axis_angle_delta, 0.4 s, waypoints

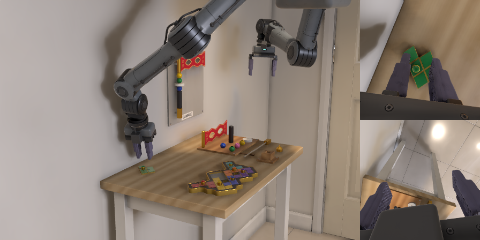R 364 -478 1006, 2 8 -100, -85 -53 -6, 94. L 476 293 818, 9 -34 -94, -97 -25 0, 30. Base. Camera -472 1593 1333, 51 -83 -24, -85 -52 -1

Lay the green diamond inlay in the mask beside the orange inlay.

right position: 0.0 0.0 0.1
left position: 0.3 0.2 -0.4; rotation: 0.95 0.08 0.29 0.4
base: 0.0 0.0 0.0
